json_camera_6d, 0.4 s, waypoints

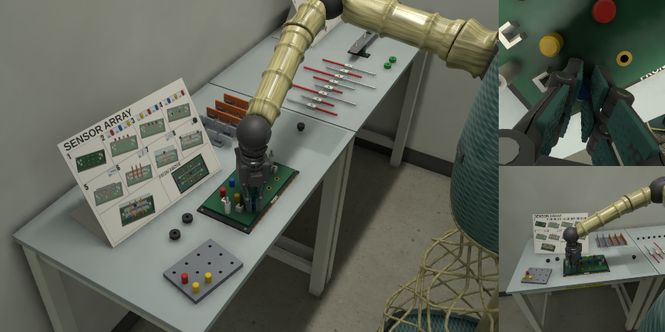R 7 95 1472, -1 77 64, 98 -11 15, 11. Camera 1058, 1 -77 -64
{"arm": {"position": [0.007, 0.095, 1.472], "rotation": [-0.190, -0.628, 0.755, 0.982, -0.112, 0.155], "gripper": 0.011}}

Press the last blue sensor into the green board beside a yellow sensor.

{"arm": {"position": [0.005, 0.093, 1.469], "rotation": [-0.191, -0.627, 0.755, 0.981, -0.111, 0.157], "gripper": 0.000}}
